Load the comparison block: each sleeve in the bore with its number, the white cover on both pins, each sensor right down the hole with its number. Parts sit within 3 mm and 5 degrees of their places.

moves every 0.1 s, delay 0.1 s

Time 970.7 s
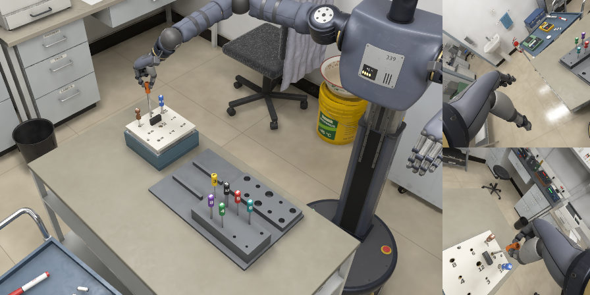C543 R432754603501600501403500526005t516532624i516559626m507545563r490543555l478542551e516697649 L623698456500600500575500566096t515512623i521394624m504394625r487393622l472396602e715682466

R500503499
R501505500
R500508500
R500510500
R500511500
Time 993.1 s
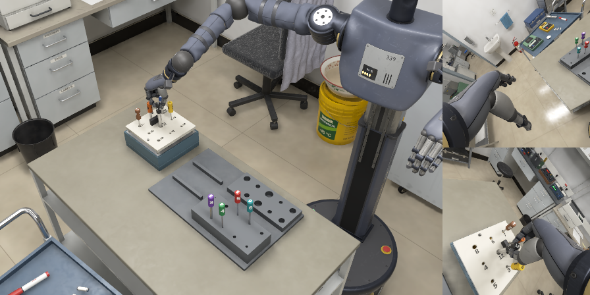C543 R442772593500600501403500526006t515531624i516559625m507545563r490544556l478542550e515701647 L623698456500600500575500566096t515512623i521394624m504394625r487393622l472396602e715682466

R500512500500500500500
R501507500t501511497i501490497
R501503500t500504499i500497499
R501501500t500499500i500501500
Rt500498500i500502500e499497500
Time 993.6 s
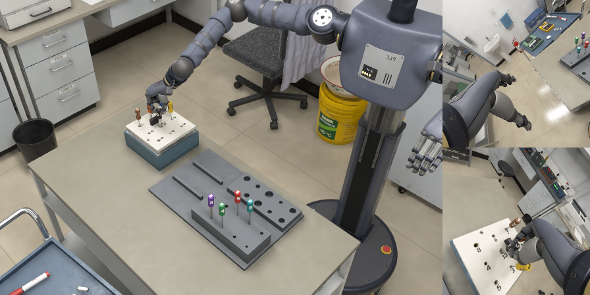C543 R442776593500600501403500526007t515531624i515561626m507545563r490544556l478542550e514702646 L623698456500600500575500566096t515512623i521394624m504394625r487393622l472396602e715682466

R500500500t500497500i500503500
Rt500496500i499504500
Ri499506500m500498503r500498504l500498504
Rm500498505l500499503
Rm499499507r500498507l501498505
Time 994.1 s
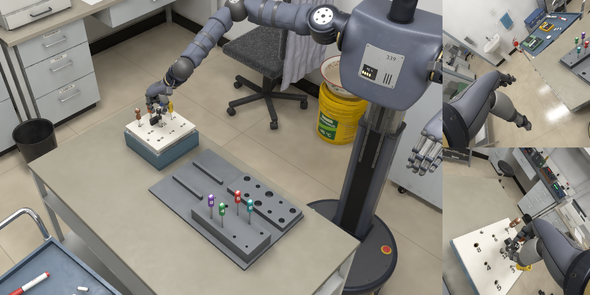C543 R442776593500600501403500526014t515526624i515567626m507543566r490542559l478541553e514701646 L623698456500600500575500566096t515512623i521394624m504394625r487393622l472396602e715682466

R500497500m499500506r500499504l501499502
R500488500m500500504r500500504l500500502
R503477497r500500502l500500502
R509469488m500500502r500500502
R516470478500498500500r500500502l500500502
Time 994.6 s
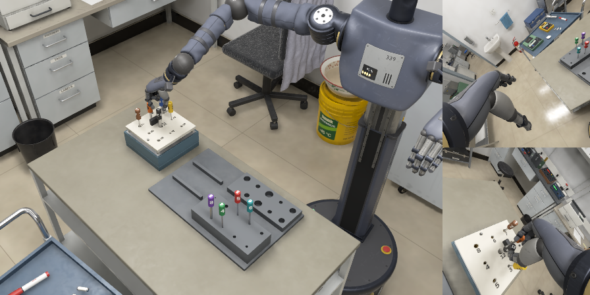C543 R443767591500600501403500526015t515526624i515568626m507543572r490541564l478540557e515699647 L623698456500600500575500566096t515512623i521394624m504394625r487393622l472396602e715682466

R521481470500491500500m500501502l500500502
R525494464500485500500r500499501
R528500459500484499500m500501501
R531502456500486499500
R532502455500486500500l501499501
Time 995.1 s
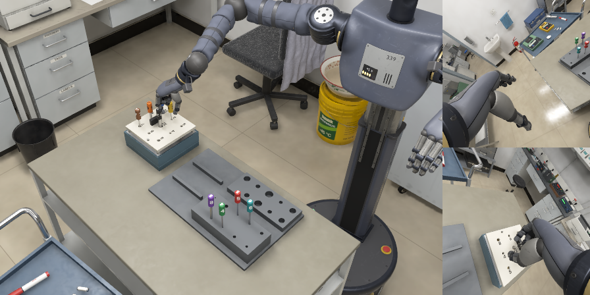C543 R458763571500600501400500503015t515526624i515568626m507543574r490540566l478540559e513701644 L623698456500600500575500566096t515512623i521394624m504394625r487393622l472396602e715682466

R533501455500486500500e492506484
R533501455499486499500
R532501454499486500500
R532502455500486500500
R532502455500486500500
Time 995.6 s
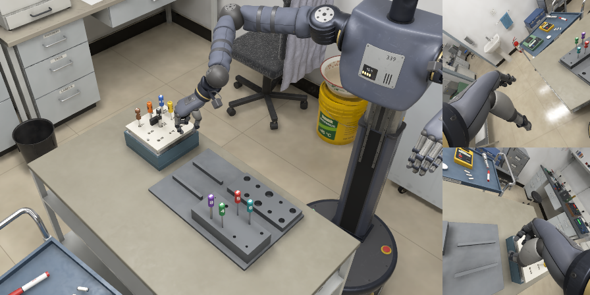C543 R476763547500600501403500477015t515526624i515568626m507544574r490540566l479539560e509706633 L623698456500600500575500566096t515512623i521394624m504394625r487393622l472396602e715682466

R532501455500487500500
R533501455500487499500e493509468
R533501454499486499500e494507466
R532502454499486500500
R532502455499486500500
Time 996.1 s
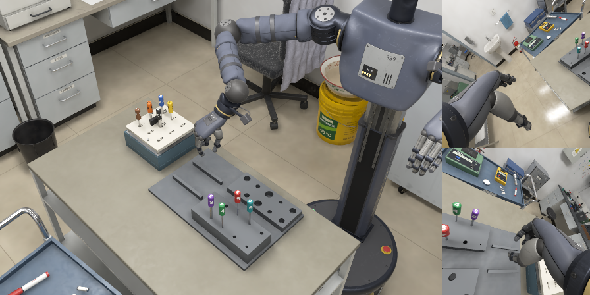C543 R493764522500600501412500453015t515526624i515568626m507544574r490540566l479539560e506712615 L623698456500600500575500566096t515512623i521394624m504394625r487393622l472396602e715683466

R532502456500486500500
R531501457500485500500
R529503460499485500500e503506466
R526506465499488500500e504505470
R521510471499492500500e505507474
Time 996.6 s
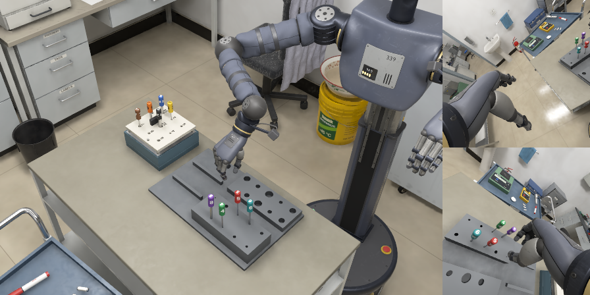C543 R510766500500600501427500432015t515526624i515568626m507544574r490540566l479539560e507716596 L623698456500600500575500566096t515512623i521394624m504394625r487393622l472396602e715682466

R514516481
R507518491500499500500
R502512497
R501506499
hold
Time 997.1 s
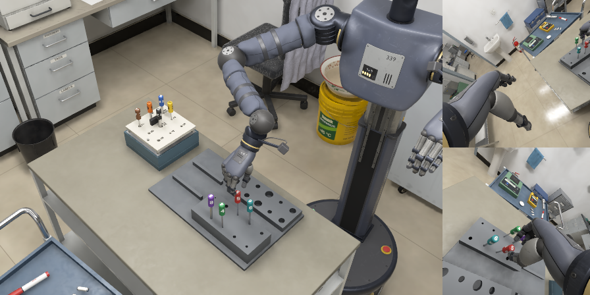C543 R514773494500600500429500429015t515526624i515568626m507544574r490540566l479539560e509720590 L623698456500600500575500566096t515512623i521394624m504394625r487393622l472396602e715682466

hold
hold
R499505502
R498511504
R498514503
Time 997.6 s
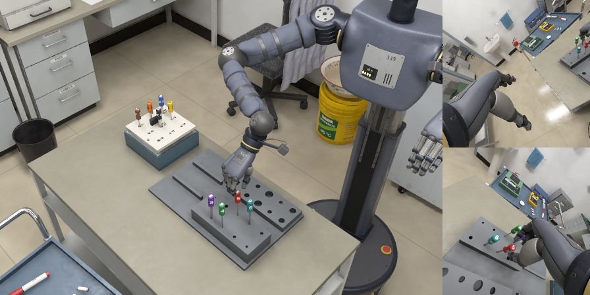C543 R514775495500600500429500429015t515526624i515568626m507544574r490540566l479539560e509721591 L623698456500600500575500566096t515512623i521394624m504394625r487393622l472396602e715682466

R499513501t500504500i500494500
R501509500t500505500
R501505500t500505500i501493500
Rt500504500i501493500
Rt500504500i501493500
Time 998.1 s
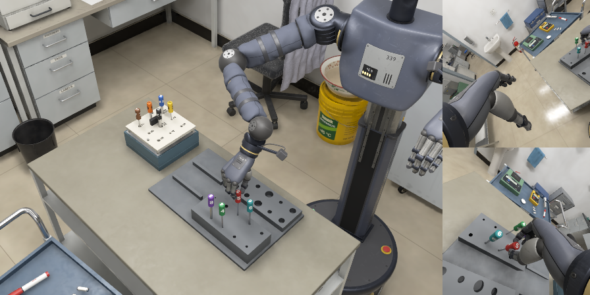C543 R513779495500600500429500429007t515530625i515562626m507544574r490540566l479539560e510723591 L623698456500600500575500566096t515512623i521394624m504394625r487393622l472396602e715682466

Rt500504499i500495498l500500499
Rt501508497i501492496m500500497r500500498l500500498
Rt501511496i502490495r500500497l501500497
Ri502490497m500500497r500500497
R499498500t501512497i502489497m500500497r500500497l501501497
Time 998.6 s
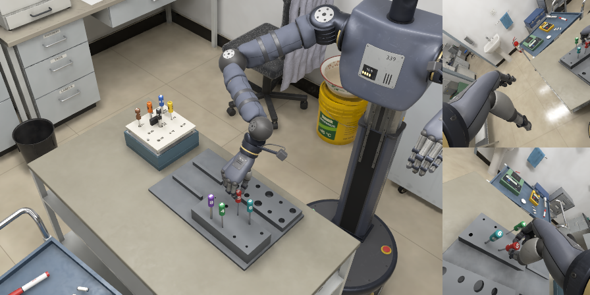C543 R513780495500600500429500429006t515531624i516560625m507544571r490540563l479539557e510723591 L623698456500600500575500566096t515512623i521394624m504394625r487393622l472396602e715682466

R500496500m500500497r500500497
R500488500i501488496m500500497r500500497l500500498
R500478500m500500497r500500497l500500498
R500465500t501512497i502487496m500500497l500500498e494482501
R500455501m500500497r500501497l500501498
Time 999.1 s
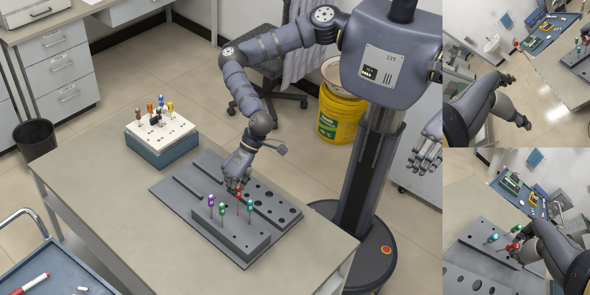C543 R513770495500600500429500429005t515532624i516560625m507544567r491540559l479540553e508719591 L623698456500600500575500566096t515512623i521394624m504394625r487393622l472396602e715682466

R498449504t501513496m500500497l500501498
R495452509t502514496
R490465521500505500500t502515495i502486495m500501498r499501499l500501499
R484480533500511499500
R478491542500514499500r499502499l500501499e496490534
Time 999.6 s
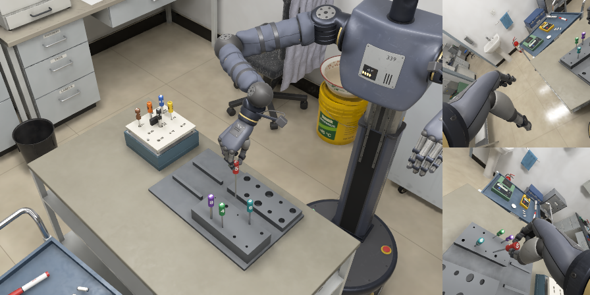C543 R509750504500600500424500435005t515532624i516560626m507545563r490541557l479541551e505710598 L623698456500600500575500566096t515512623i521394624m504394625r487393622l472396602e715682466

R476495547500515500500
R476497548501515500500
R476497548501515500500
R476497548501515500500
R476497547500514500500
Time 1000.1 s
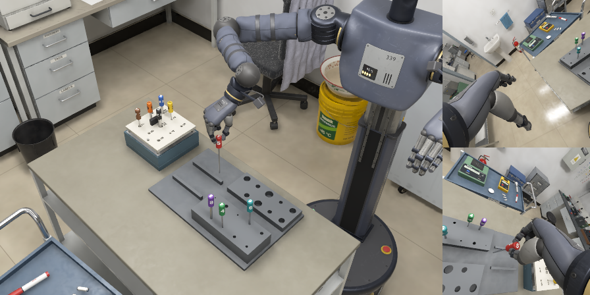C543 R495748529500600500409500459005t515532624i516560626m507545563r490542556l478542551e505706620 L623698456500600500575500566096t515512623i521394624m504394625r487393622l472396602e715682466

R476497548500514500500
R476497548501515500500
R476497548501515500500
R476497547500514500500
R476497548500514500500
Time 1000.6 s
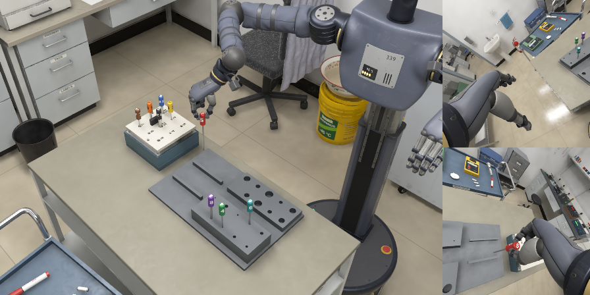C543 R482746555500600500401500485005t515532624i516560626m507545563r490542556l478542551e511700640 L623698456500600500575500566096t515512623i521394624m504394625r487393622l472396602e715682466

R476497548501515500500
R476496548501515500500
R476497547500515500500
R478498543500515500500
R480500539501515500500
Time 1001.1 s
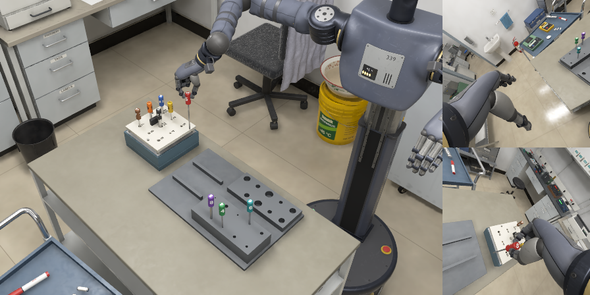C543 R469745580500600500401500513005t515532624i516560626m507545563r490542556l478542551e519694654 L623698456500600500575500566096t515512623i521394624m504394625r487393622l472396602e715682466

R482506536501512500500
R484512532500508500500
R490517521
R496520509
R499515501
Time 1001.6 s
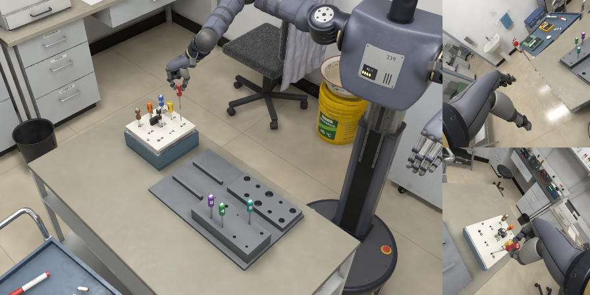C543 R462752594501600500403501525005t515532624i516560626m507545563r490542556l478542551e523691659 L623698456500600500575500566096t515512623i521394624m504394625r487393622l472396602e715682466

R500507499
hold
R501501500
hold
hold
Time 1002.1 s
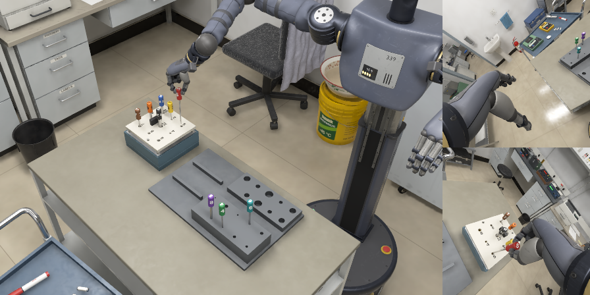C543 R462754594500600500403500525005t515532624i516560626m507545563r490542556l478542551e523691659 L623698456500600500575500566096t515512623i521394624m504394625r487393622l472396602e715682466

hold
R499504498502500500500
R499508497503500499500
R500510498503500499500
R500510499
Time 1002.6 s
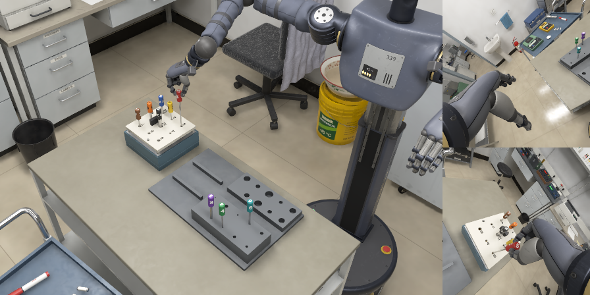C543 R462757593501600503403500525005t515532624i516560626m507545563r490542556l478542551e521693657 L623698456500600500575500566096t515512623i521394624m504394625r487393622l472396602e715682466

R500511500
R500511501
R500513501
R500517500
R500523499
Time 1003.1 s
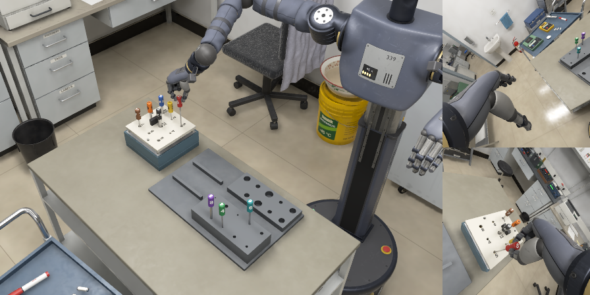C543 R462764593501600504403500525005t515532624i516560626m507545563r490542556l478542551e520694655 L623698456500600500575500566096t515512623i521394624m504394625r487393622l472396602e715682466

R501527500
R500525500
R500519500
R500512500
R501507500t502510497i502489496
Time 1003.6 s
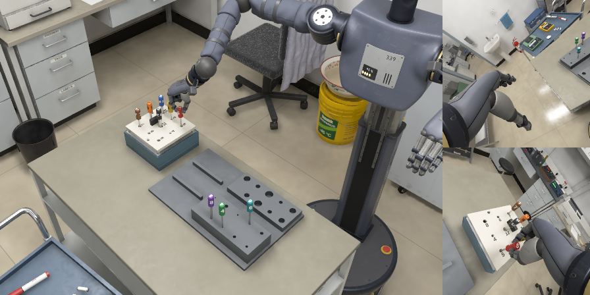C543 R462775593501600504403500525005t515532624i516560626m507545563r490542556l478542551e518696653 L623698456500600500575500566096t515512623i521394624m504394625r487393622l472396602e715682466

R500503500t501504499i501496499
R500502500t500499500i500501500
Rt499498500i499502500
Rt499497500i499503500
Rt500496500i500504500
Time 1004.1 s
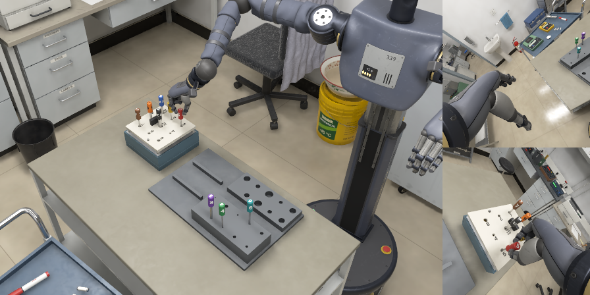C543 R462777593501600504403500525009t515529624i515562626m507545563r490542556l478542551e518697653 L623698456500600500575500566096t515512623i521394624m504394625r487393622l472396602e715682466

Rt500496500i500506500m500498503r500500503l500498504
Rm500499503r500499504l500499503
Rt500499500m500499507r500498507l501498506
Rm499500506r500500504l500500503
Rr500500504l500500503
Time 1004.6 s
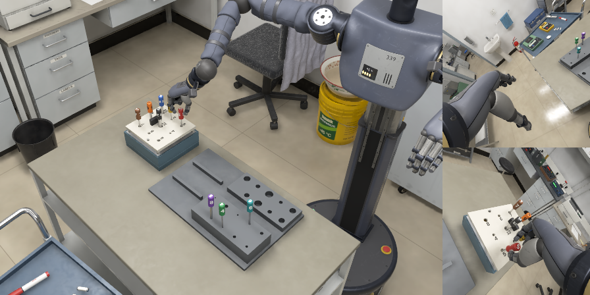C543 R462777593501600504403500525015t515526624i515568626m507543569r490541562l478540556e518697653 L623698456500600500575500566096t515512623i521394624m504394625r487393622l472396602e715682466

R500498500m500501503r500500502l500500502
R500489500m500500502r500500502
R501478499m500500502r500500502
R506469490m500500502l501500501
R513468479500499500500m500500502r500499501
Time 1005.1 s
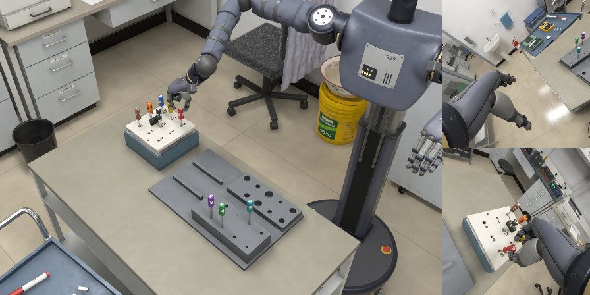C543 R463768591501600504403500525015t515526624i515569626m506543573r490541566l478540558e519695654 L623698456500600500575500566096t515512623i521394624m504394625r487393622l472396602e715682466

R517478469500493499500
R520491462499486499500
R523499456499484500500
R527502452499485500500e486512479
R528502451500486500500e485512473
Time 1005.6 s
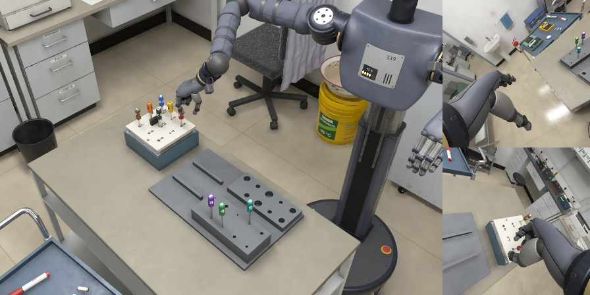C543 R475763570501600503400501504015t515526624i515569626m506543574r490540566l479540559e515699647 L623698456500600500575500566096t515512623i521394624m504394625r487393622l472396602e715682466

R527500450500487500500e485512470
R528502450499487499500
R528502451499486499500
R527502451499486500500
R527501451499486500500
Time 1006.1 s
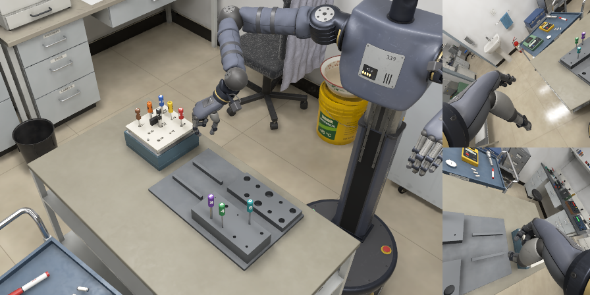C543 R490764544500600502402501478015t515526624i515569626m506543574r490540566l479540559e508707629 L623698456500600500575500566096t515512623i521394624m504394625r487393622l472396602e715682466

R527501451499486500500e492510461
R527501451499486500500
R527501451499487500500
R528502451499487500500
R527502451499486500500
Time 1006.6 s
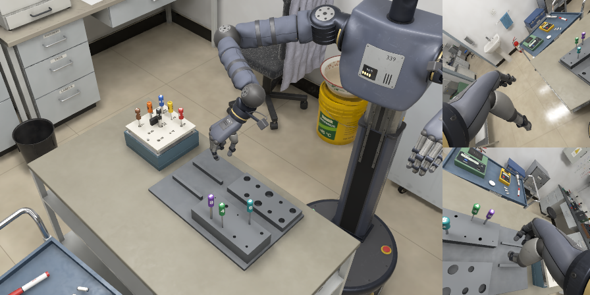C543 R505764517500600501411501454015t515526624i515569626m506543574r490540566l479540559e505713607 L623698456500600500575500566096t515512623i521394624m504394625r487393622l472396602e715682466

R527501451499486500500e503505458
R527501452499486500500
R526502455499485500500
R523506460499487500500
R519509466499490500500
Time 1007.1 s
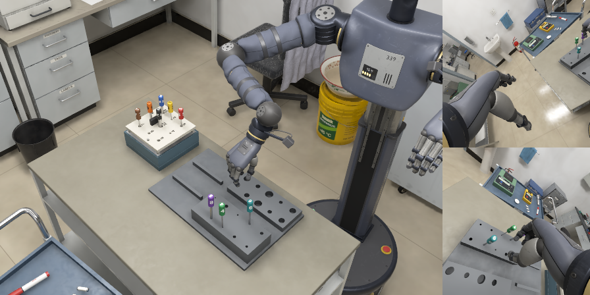C543 R519766492500600501426500433015t515526624i515569626m506543574r490540566l479540559e509716585 L623698456500600500575500566096t515512623i521394624m504394625r487393622l472396602e715682466

R513515477
R507518488e506506487
R503514495
R500507499
hold
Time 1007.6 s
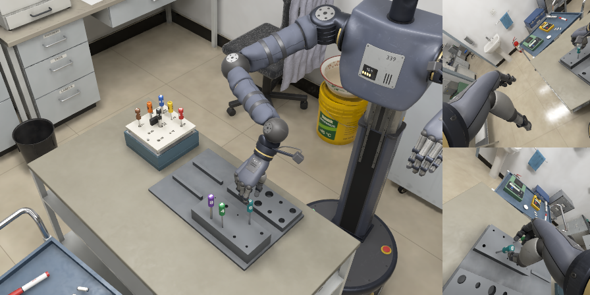C543 R523773485500600500429500429015t515526624i515569626m506543574r490540566l479540559e512719579 L623698456500600500575500566096t515512623i521394624m504394625r487393622l472396602e715682466

hold
R500500500
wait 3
R498505502
R497510503500499500500
R498513503
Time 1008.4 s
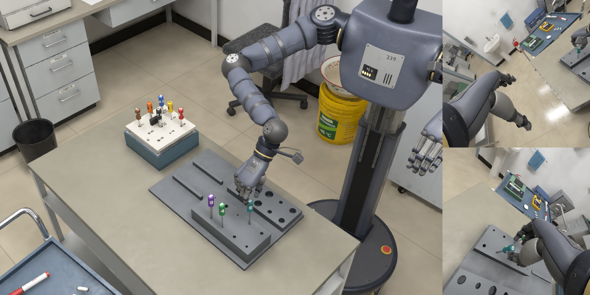C543 R523774485500600500429500429015t515526624i515569626m506543574r490540566l479540559e512720580 L623698456500600500575500566096t515512623i521394624m504394625r487393622l472396602e715682466

R499513502t500504500i500494499
R500510500i500494500
R500505500t500504500i500494500
Rt500504500i500495500
Rt500504500i501494500
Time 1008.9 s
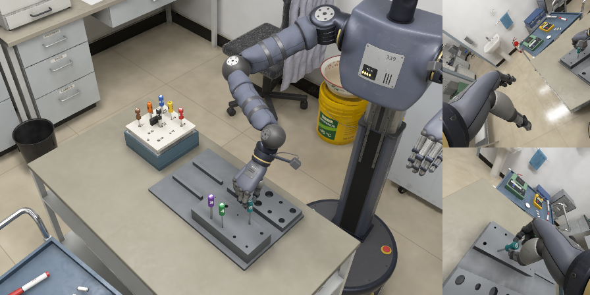C543 R522779486500600500430500429008t515530624i515563626m506543574r490540566l479540559e512722580 L623698456500600500575500566096t515512623i521394624m504394625r487393622l472396602e715682466

Rt500501499i500497499
Rt500506498i501492497m500500498r500500499l500500499
Rt501512496i502488495m500500497r500500497l500500497
R500500500t501515496i502487496m500500497
R500499500i502488496m500500497r500500497
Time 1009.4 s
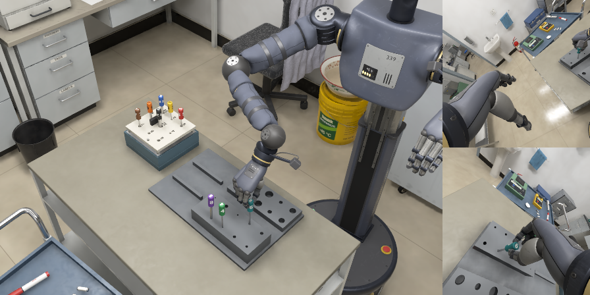C543 R522779486500600500430500429006t515530624i516559625m506544572r490540564l479540557e512722580 L623698456500600500575500566096t515512623i521394624m504394625r487393622l472396602e715682466

R501496500m500500497r500500497l501501498
R500488500m500500497l501501498
R500477500i502487495m500500497r500500497l501501498
R500463500t502513496m500500497l500500498
R499451501t501509497i501491497m500500497r500501497l500500498e493476499
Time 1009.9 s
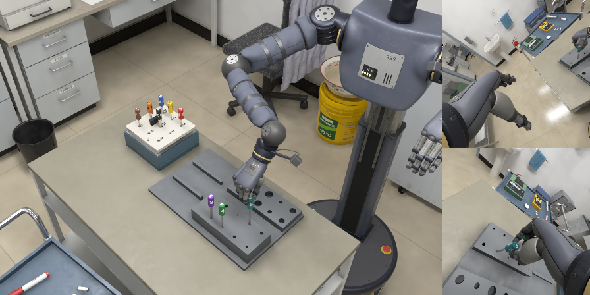C543 R522772486500600500430500429006t515531624i516560625m507544568r490540560l479541554e511719580 L623698456500600500575500566096t515512623i521394624m504394625r487393622l472396602e715682466

R496448505t501505499i501495499m500500497l500500498e492473503
R490452511500501500500t501506498m500501498l500501499
R480467523500507499500t501507498i501493498r500501499
R471483533501512499500t501508498i501492498
R464493539501514500500t501508498i501491497m500500499r500501499
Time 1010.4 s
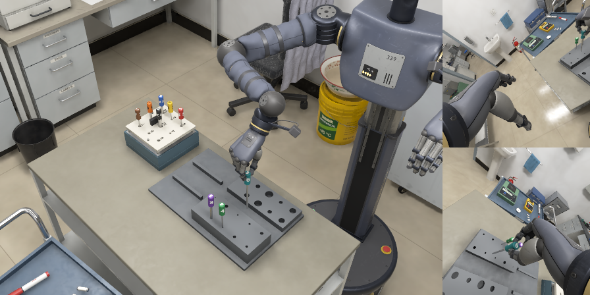C543 R516750493500600500425500434007t515531624i516560626m507545564r490541557l478541552e507709588 L623698456500600500575500566096t515512623i521394624m504394625r487393622l472396602e715682466

R462496541500513500500t501509498r500501499l500500499e493492538
R463497542500513500500i501491497m500500499
R463497542500513500500
R463498542501512500500r499501499
R463498542501512500500
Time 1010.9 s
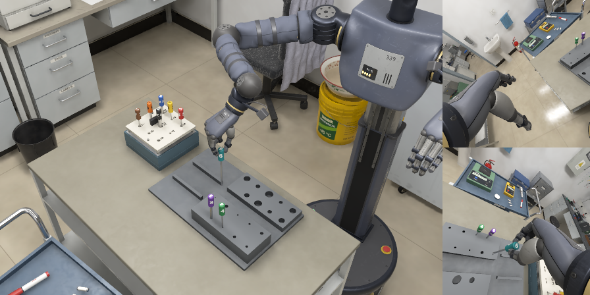C543 R495748515500600500411500454007t515531624i516560625m507545563r490542556l478542551e504706609 L623698456500600500575500566096t515512623i521394624m504394625r487393622l472396602e715682466

R463497542500513500500
R463497541500513500500
R463497541500513500500e505492530
R463498541501513500500e505491526
R463497541501513501500e506492526
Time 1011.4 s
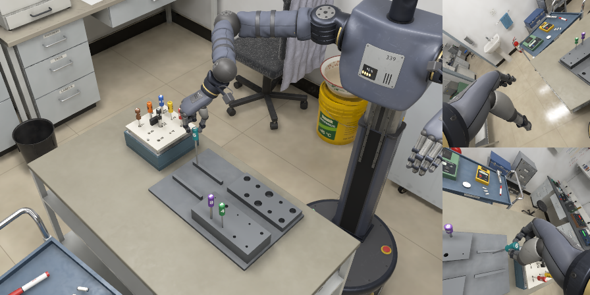C543 R475746537501600500403501477007t515531624i516560625m507545563r490543556l478542551e506702626 L623698456500600500575500566096t515512623i521394624m504394625r487393622l472396602e715682466

R463497542500512501500
R462497542500512500500
R463498542500513500500
R463497542500513500500
R463497541501513500500
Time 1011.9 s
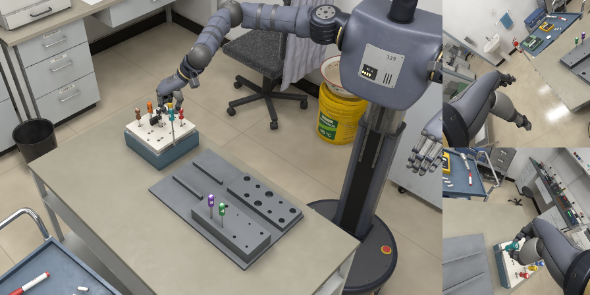C543 R454745560501600500400501500007t515531624i516560625m507545563r490543556l478542551e510700636 L623698456500600500575500566096t515512623i521394624m504394625r487393622l472396602e715682466

R464497539501514501500
R466499538500514501500t501511497i502490497
R468505536500511501500t501512497i502489497
R473512531500508500500
R483518519500505500500t501513496i502487495
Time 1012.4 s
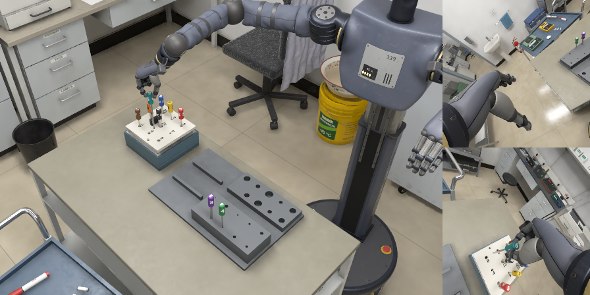C543 R435746580501600500403501523006t515531624i516560626m507545563r490543556l478542551e510700638 L623698456500600500575500566096t515512623i521394624m504394625r487393622l472396602e715682466

R493520507t501514496i502486495
R499515501t501511497i501488496
R501507500t501507498i501493498m500500499
R501503500t501506498i501494498m500500501r500500501
Rl501500501
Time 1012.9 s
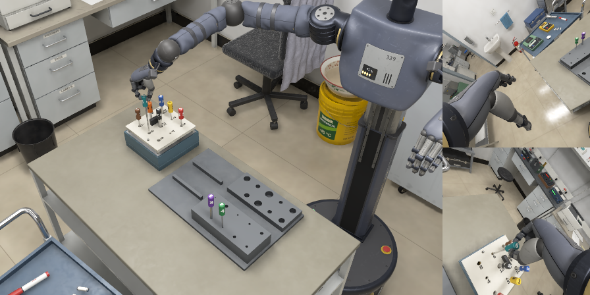C543 R432754584501600500403501526007t515531624i516560626m507545563r490543556l478542551e510701638 L623698456500600500575500566096t515512623i521394624m504394625r487393622l472396602e715682466

Rr500499501
Rm500500501r500499501
hold
hold
R500500499501500501500
R500501499502500501500
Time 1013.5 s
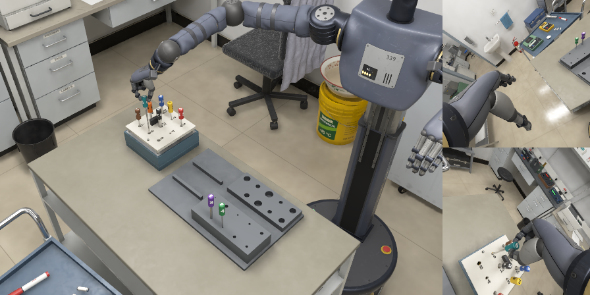C543 R432754584500600500403500526007t515531624i516560625m507545564r490542558l479541552e510701638 L623698456500600500575500566096t515512623i521394624m504394625r487393622l472396602e715682466

R500503498502500501500
R500503498502500501500
R500502499
R500501500
R500505500
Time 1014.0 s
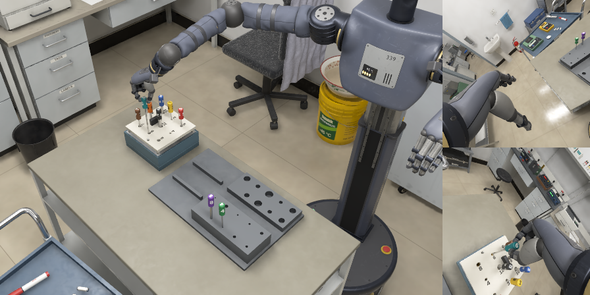C543 R432755583499600503403498526007t516531624i516560625m507545564r490542558l479541552e510702637 L623698456500600500575500566096t515512623i521394624m504394625r487393622l472396602e715682466

R501509500
R501510500
R500511500
R500514500e499500498
R500517500
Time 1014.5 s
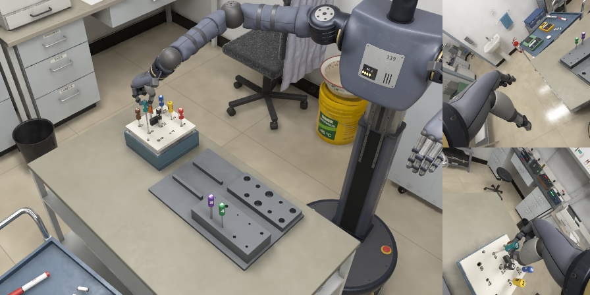C543 R432760583499600503403498526007t516531624i516560625m507545564r490542558l479541552e510703636 L623698456500600500575500566096t515512623i521394624m504394625r487393622l472396602e715682466

R500522500500500500500
R500527500
R500524500
R500519500
R500512501
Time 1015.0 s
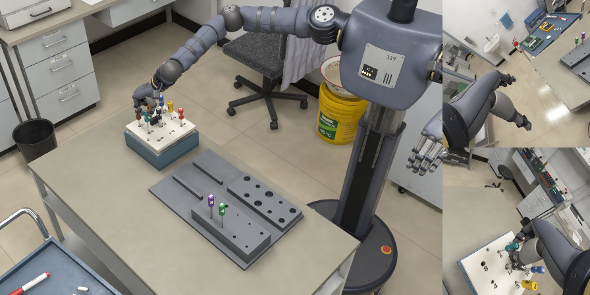C543 R432772583499600503403498526007t516531624i516560625m507545564r490542558l479541552e509706634 L623698456500600500575500566096t515512623i521394624m504394625r487393622l472396602e715682466

R501507501t500505499i500495499l500500501
R501503500t500502500i500498500l500500501
R500502500t500499500i500501500l500500499
Rt500498500i500502500l500500499
R500500500t500497500i500503500
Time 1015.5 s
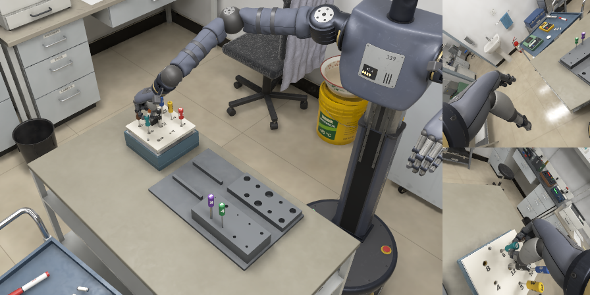C543 R432776583499600503403498526009t515530624i516562626m507545565r490542558l478541552e509707634 L623698456500600500575500566096t515512623i521394624m504394625r487393622l472396602e715682466

Rt500496500i500504500
Rt500498500i500505500m500500502r500500502l501498502
Rt500499500m500499507l501498503
R500498500t500499500r500499506l501499506
R500489500m499501504l500499504
